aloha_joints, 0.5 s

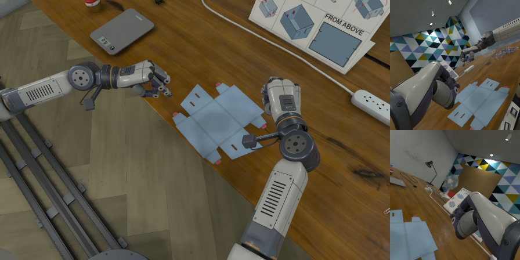R joints 59 8 -33 45 97 -38 -57, 794 -6 154, 37 59 -72, 55 49 68, 0, tips 21 44 80, 18 46 124, 6 44 74, -10 40 66, -22 39 60. L joints 32 54 -36 102 101 -22 -32, 614 184 154, 43 -55 -72, -60 43 -68, 0, tips 21 -44 81, 17 -48 125, 6 -43 74, -10 -40 66, -22 -39 60. Torso joints 608. Camera 394 -230 758, 28 40 -87, 72 -69 -9
[0.560, 0.938, -0.626, 1.772, 1.764, -0.390, -0.561, 0.00, 0.021, -0.044, 0.081, 0.017, -0.048, 0.125, 0.006, -0.043, 0.074, -0.010, -0.040, 0.066, -0.022, -0.039, 0.060, 1.030, 0.144, -0.582, 0.791, 1.686, -0.661, -0.991, 0.00, 0.021, 0.044, 0.080, 0.018, 0.046, 0.124, 0.006, 0.044, 0.074, -0.010, 0.040, 0.066, -0.022, 0.039, 0.060, 0.608]

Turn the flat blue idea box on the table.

[0.559, 0.936, -0.625, 1.771, 1.765, -0.391, -0.564, 0.00, 0.021, -0.044, 0.081, 0.018, -0.048, 0.124, 0.006, -0.043, 0.074, -0.010, -0.040, 0.067, -0.022, -0.039, 0.060, 1.030, 0.143, -0.584, 0.789, 1.691, -0.659, -0.995, 0.00, 0.021, 0.044, 0.081, 0.017, 0.048, 0.125, 0.006, 0.043, 0.075, -0.010, 0.040, 0.066, -0.022, 0.039, 0.060, 0.553]
